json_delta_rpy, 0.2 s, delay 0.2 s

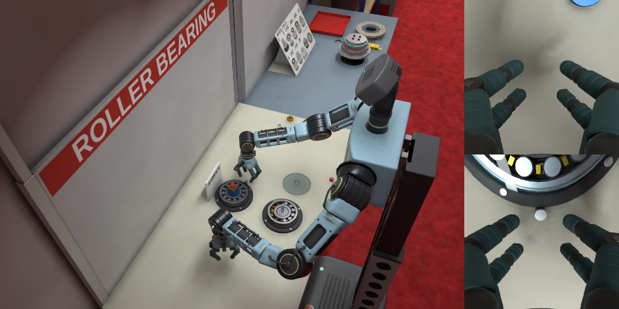R 547 -100 45, 0 0 -100, 97 -26 0, 44, tips 19 -30 131, 19 30 131, -19 30 131, -19 -30 131. L 470 331 83, 0 0 -100, -87 -49 0, 37, tips 18 27 131, 19 -27 131, -19 -26 131, -19 26 131. Base. Camera 49 1047 1499, 31 -62 -72, -92 -40 -5

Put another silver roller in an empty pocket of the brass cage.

{"right": {"position": {"x": -0.5, "y": -0.1, "z": -11.2}, "grip": 0.28, "thumb": {"thumb_x": 0.0, "thumb_y": 9.0, "thumb_z": 0.0}, "index": {"index_x": 0.0, "index_y": -9.1, "index_z": 0.1}, "middle": {"middle_x": 0.0, "middle_y": -9.1, "middle_z": 0.1}, "ring": {"ring_x": 0.0, "ring_y": 9.6, "ring_z": 0.1}}}
